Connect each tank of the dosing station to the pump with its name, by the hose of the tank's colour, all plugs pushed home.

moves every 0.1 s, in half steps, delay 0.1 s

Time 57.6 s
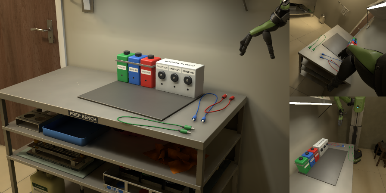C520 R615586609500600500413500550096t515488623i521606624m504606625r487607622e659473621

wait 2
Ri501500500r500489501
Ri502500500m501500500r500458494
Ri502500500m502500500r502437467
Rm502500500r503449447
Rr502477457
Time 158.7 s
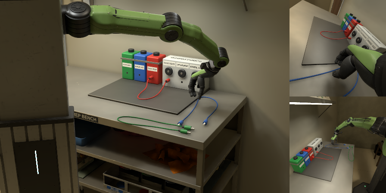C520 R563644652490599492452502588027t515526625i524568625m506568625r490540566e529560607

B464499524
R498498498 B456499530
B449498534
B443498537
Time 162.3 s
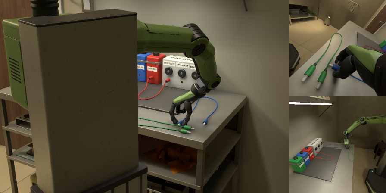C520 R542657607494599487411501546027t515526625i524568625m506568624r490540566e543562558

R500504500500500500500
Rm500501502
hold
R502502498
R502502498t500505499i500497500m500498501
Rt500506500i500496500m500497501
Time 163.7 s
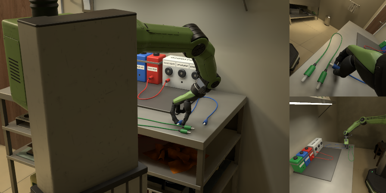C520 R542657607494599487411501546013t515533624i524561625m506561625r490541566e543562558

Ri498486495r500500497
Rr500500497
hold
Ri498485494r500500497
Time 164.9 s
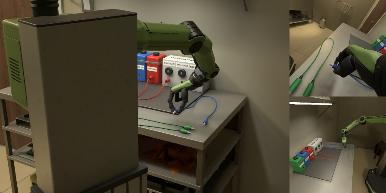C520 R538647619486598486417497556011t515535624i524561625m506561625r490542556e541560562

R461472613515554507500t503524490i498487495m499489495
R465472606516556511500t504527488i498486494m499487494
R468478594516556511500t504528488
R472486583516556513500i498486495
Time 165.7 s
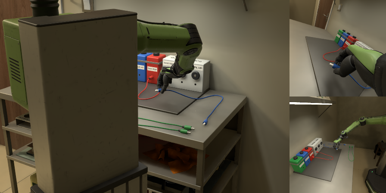C520 R524639658475594522482474595011t515535624i524561625m507561625r490543555e539562563

R480502533516554515500
R482500525514554514500
R483500516512554514500t504525489i498487495m498488494
R485502506510556514500t504526489m498487494
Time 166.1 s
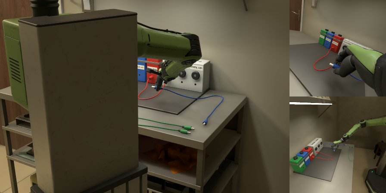C520 R520639665477589539519465592011t515535624i524561625m507561625r490543555e540570561

R484502497508556513500t504528488i497486495
R485502492506556513500t504525489i497487495m499488494
R486504486504554515500t504526489i498486495m500487494
R485508477499554516500t504524489i498487495m500488494
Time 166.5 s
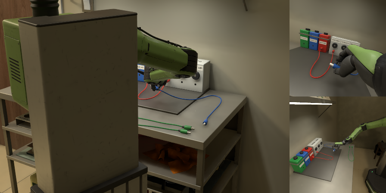C520 R517639665488584553561464571011t515535624i523561625m505561624r490543555e537581558

R487510469497556516500t503519493i499490497m500491496
R486512463493556515500
R484514459490554515500t503522491i498488496m499489495
R483516457488552514500t504525490i498487495m499488494
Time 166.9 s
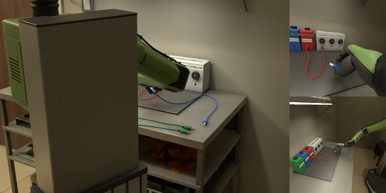C520 R514642658499585553587475541011t515535624i524561625m506561624r490543555e530593558

R483516455486552514500t504528488i498485495m499487494
R485514455486548512500
R484512459487538508500
R487508468489528506500i497486494
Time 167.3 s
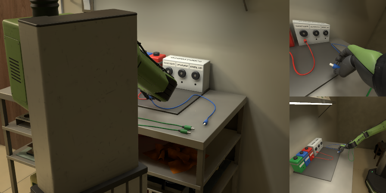C520 R511645649508590544599486509011t515535624i524561625m506561624r490543555e519602560

R493502481491516503500t503521492i497489496m500490495
R497500493t503519493i498490496m500491496
hold
hold
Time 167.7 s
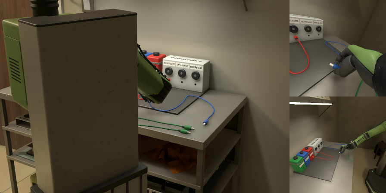C520 R510646645511592538599488500011t515535624i524561625m506561624r490543555e514604561

hold
hold
R502500500
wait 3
B502500497
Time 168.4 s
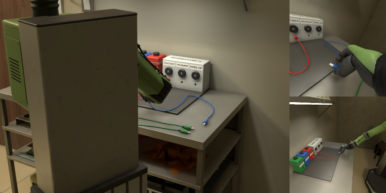C520 R510646645511592538599488500011t515535624i524561625m506561624r490543555e514604561

B509500489
B518500476
R500502502 B528499463
B537498451
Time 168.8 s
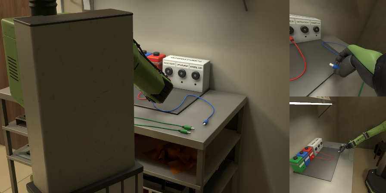C520 R515646646513592538599488496011t515535624i524561625m506561624r490543555e515604562

R502502500 B545498442
B551497435
B555497428
B558496424
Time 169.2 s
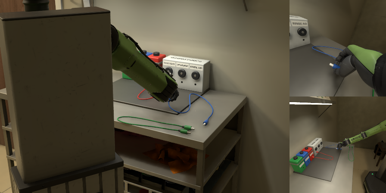C520 R535646648519592535597488478011t515535624i524561625m506561624r490543555e520604565

R502500500 B559496422
B559496423
B556496427
B553496431
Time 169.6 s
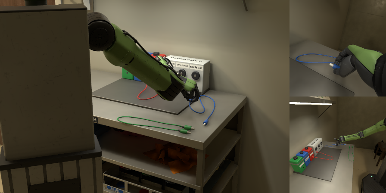C520 R557646647526592530590488459011t515535624i524561625m506561624r490543555e526604568

B547497438
B540498448
B532498458
R498498498 B523499469
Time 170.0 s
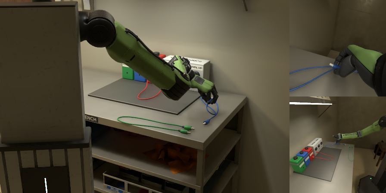C520 R579646640531592524580488442011t515535624i524561625m506561624r490543555e532604570

B514499483
R498498500 B508499497
B514499512
R498498500 B528500527
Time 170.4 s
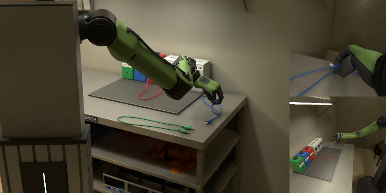C520 R582646640532592523578488439011t515535624i524561625m506561624r490543555e534604571

R497500506 B542501541
B548501546
B544501543
B532501533
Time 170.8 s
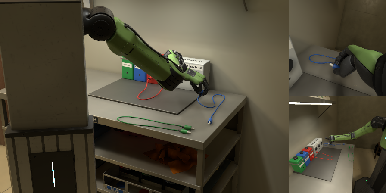C520 R571646669530592526583488446011t515535624i524561625m506561624r490543555e529604596

B514500518
R504496490
hold
R500500498
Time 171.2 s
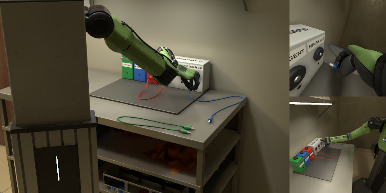C520 R562646686528592527586488451011t515535624i524561625m506561624r490543555e525604611

hold
hold
hold
hold
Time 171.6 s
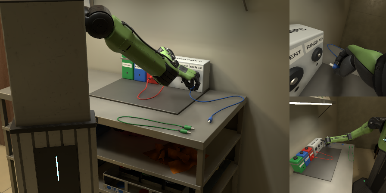C520 R563646685528592527586488451011t515535624i524561625m506561624r490543555e525604610

R490498509506500501500
R479500519510500504500
R476498520512500504500
R479498517510500504500
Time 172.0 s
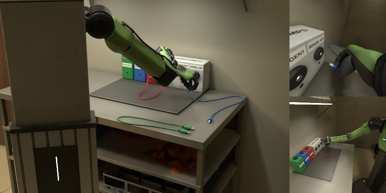C520 R561646687527591532586492450011t515535624i524561625m506561624r490543555e524605610

R488498510
R495500505504500501500
hold
R500500500500500500500
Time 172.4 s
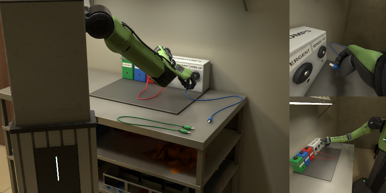C520 R558646689526590536586495450011t515535624i524561625m506561624r490543555e523606611

R500498498498500500500
R506500501491502503500
R512500502485502506500
R513502504478502511500
R513502504473502514500
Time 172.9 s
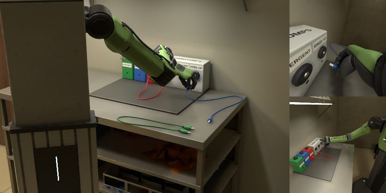C520 R560646689524592530586494449011t515535624i524561625m506561624r490543555e522605613

R513500510475502518500
R514498516479500519500
R517498523489500516500
R518500525498500510500
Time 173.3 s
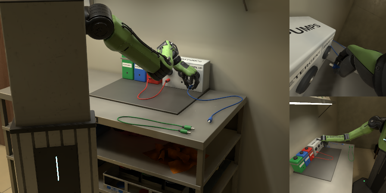C520 R562647691513598513586495450011t515535624i524561625m506561624r490543555e519602624

R513500520503500507500
R508498513
R506498511502500502500
R508498511504500503500
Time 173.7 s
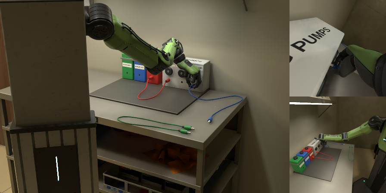C520 R565647695507599512586500450011t515535624i524561625m506561624r490543555e517599630

R508500513504500503500
R506500513503500505500
R502498511t503520493i498488496m500490495
Rt504523491i498487495m500488494
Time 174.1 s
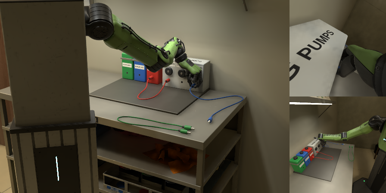C520 R566647697504599514586503449011t514535624i524561625m506561624r490543555e516597633

R499500508t505526489i497486494m500487493
Rt505527488i497485494
Rm499487494
hold
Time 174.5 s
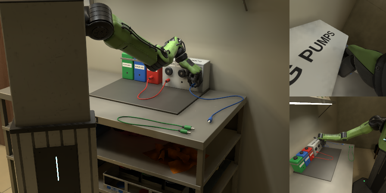C520 R566647698504599514586504449011t515535624i523561625m507560623r490543555e516596634

R499498504502504498500
R501500504506510499500
hold
R501500504502504500500
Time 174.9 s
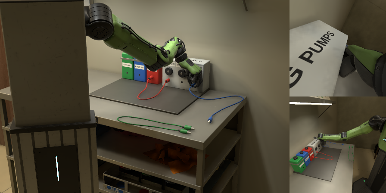C520 R566647698504599516584505447011t514535624i522561625m507560624r490543555e516596634

hold
hold
Rt504523491i499487495m499489495
R500498502t502510497i500495498m499495498
Rt500499500i500501500m500501500
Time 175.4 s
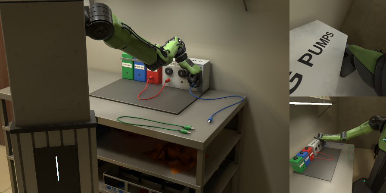C520 R566647698504599516583505445011t514535624i523561625m507561624r490543555e516596635

Rt500498500i499502500m500502500
Rt500497500i499503500m501503500
Rt500497500i500503500
R500500500i500502500
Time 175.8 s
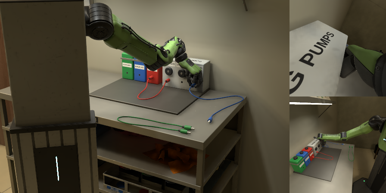C520 R566647698505599517583505445017t514532624i522564625m507564624r490543555e516596634

Ri500501500m500501500
R497500493496498499500i500498500
R496500489494494497500t501498500i501499500m499500500r500498504
R494500485492492497500i501500500r500497506
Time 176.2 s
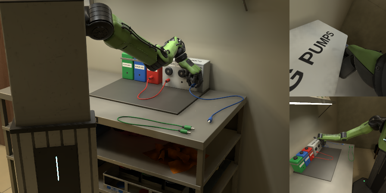C520 R566647697505599515584504446020t513530624i522565625m507565624r490543556e516596634

R494500485492492497500t501504500i501498500m499498501r500498510
Rt501504500i501497500m500497501r500499507
Rm500497501
R500500502t500499500i500496500m500495500
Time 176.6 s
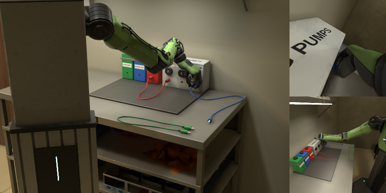C520 R565647695506599512586501450016t515532624i524562625m506563625r490540565e517598631

Ri500496500m500495500
Ri500501500m500495500
Rm500495500
Rm500495500
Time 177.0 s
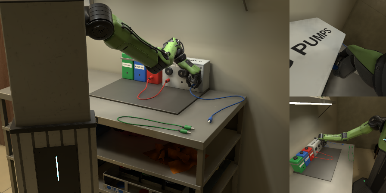C520 R565647695506599512586501450014t515530624i524561625m506557625r490540566e517598631

Rt501501500i500499500m500499499
Rt502516495i499492498m499494496r500500499
Rt503525491i498488496m499490494r500500497
R501498506500500502500t502523492
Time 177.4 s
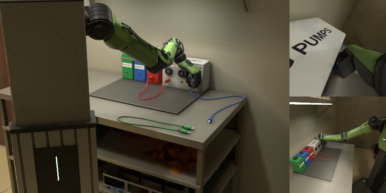C520 R565647695506599512586501450012t515531624i524560625m506556625r490540566e517598631

R500498510501500504500t503527489i498487495m499488493r500500497
R502498514503500505500t504531486i497485494m499485492r500500497
R503500517t505535483i497482493m500483491
R501502518504498503500t507539479i497480491m501481489r500500497
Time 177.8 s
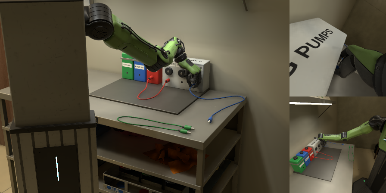C520 R566647696503599512586503449008t513534623i523560625m502555624r490540561e516597633

R501502520504498503500t509542476i497477490m503479488r500501497
R500498524506498503500t509544474i496475489m501477486
R498496526506498503500t508544473m499476485r500501498
R500496526t508544473i495474488m498475485r500501498
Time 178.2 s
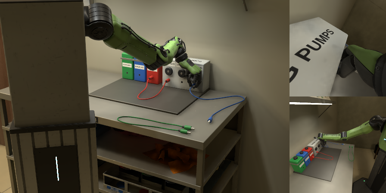C520 R565647696501599513586506448008t514536623i523561625m506556625r490541558e516596635

R500496522
hold
R499498520t508544473i494472487m498472483r500501499
R497496520
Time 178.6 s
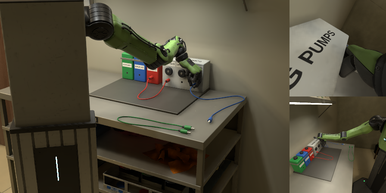C520 R566647697501599513585506448007t514537623i525561626m506557626r490542556e516595636

hold
Rt508542474i495473488m498473483
R498498514502496498500t506532483i496479491m499480488r500499502
R498498510503496496500t502508497i499493497m500496495r500499505
R499500504501498496500t501490501i500504499m500508498r500499507
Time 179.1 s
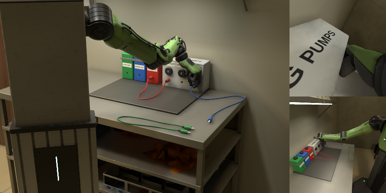C520 R566646697501599513586506449007t514538623i524562626m506558627r490543556e516595635

R500500500501498496500t501487502i501505500m501510499r500500507
R502498498t501486502i500504500m501509500r500499505
Rt500493501i500503500m501506500r500499504
Rt500499500i500501499m500501500
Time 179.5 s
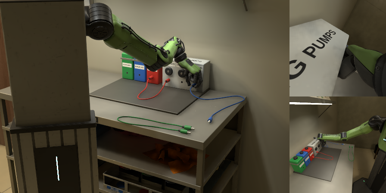C520 R565647698503599513587503450026t515527624i524568626m506568625r490541564e516596634

R501496496500502498500i500499500m500499500
R494474489499502496500i500499500
R483454479495504491500m500499500
R474452463504502478500
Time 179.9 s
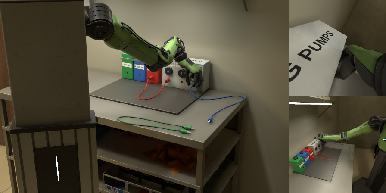C520 R566644696505599512586502449028t515525624i524568625m507569625r490541566e517597632

R474462449511500467500
R512482449508484465500
R565502464499466467500
R590512482495456471500
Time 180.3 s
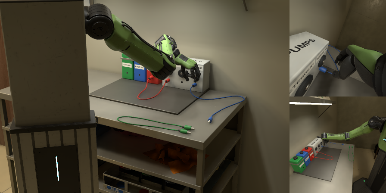C520 R564636687524595517586487451028t515525624i524568625m507568625r490541566e524601618

R586510494494452473500
R572506504494448475500
R562504508493446479500
R557502509495446481500
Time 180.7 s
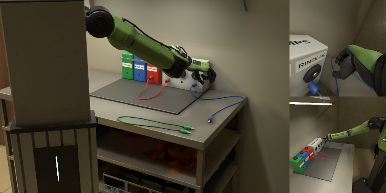C520 R582638686536590524593467484028t515525624i524568625m507568625r490541566e535594604

R555500509495446483500
R549500508492444487500
R541498509489444490500
R534498505487444494500
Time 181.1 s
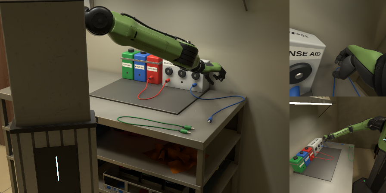C520 R594639688536587534587456523028t515525624i524568625m507568625r490541566e543582597

R528498501485444495500
R523500494482446499500
R517500484480446501500
R510502473479446505500
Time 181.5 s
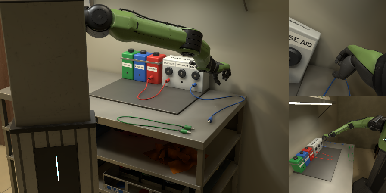C520 R600639688524590536568458559028t515525624i524568625m507568625r490541566e546570596

R504502464477448506500
R496504453476448508500
R487506441474448510500
R480510426474450512500
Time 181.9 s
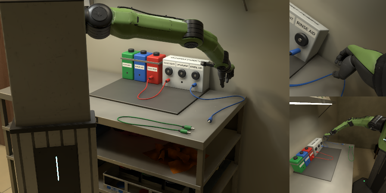C520 R600640680509596527541472587028t515525624i524568625m507568625r490541566e548563598

R473512415474450512500
R468516408475452514500
R465516403477456515500
R468514412482464513500
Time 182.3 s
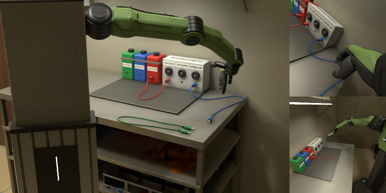C520 R595642662494599509508491599028t515525624i524568625m507568625r490541566e548561598

R473508431488472512500
R482504459492484509500
R493500483
R496500497
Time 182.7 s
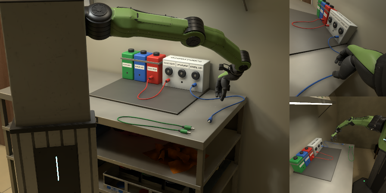C520 R590644647485599497488501599028t515525624i524568625m507568625r490541566e548562596

hold
hold
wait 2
R498500502500498500500
hold
